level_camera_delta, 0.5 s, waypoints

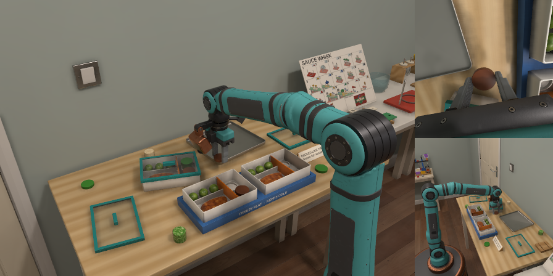R 16 748 1137, 0 100 1, 59 1 -80, 44. Base. Camera 812, -2 51 86, 100 4 0

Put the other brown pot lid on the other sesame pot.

R308473573500500500490 B500500500
